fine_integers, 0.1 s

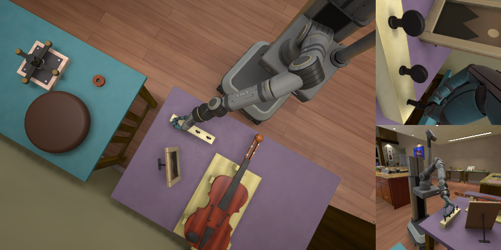R 634 -188 75, 18 -68 -71, 97 25 0, 0, tips 14 33 104, 17 47 104, 1 45 105. Base. Camera 679 -84 1108, -6 -5 -100, -67 74 0
63398,-18777,7477,15049,19319,-6202,35,1363,3300,10382,1712,4699,10445,93,4492,10465,0,0,0

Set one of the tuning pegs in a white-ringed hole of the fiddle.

62942,-17676,11804,15431,19575,-6013,0,1861,6606,8352,1647,2530,9245,442,3360,9789,-1,3,-1
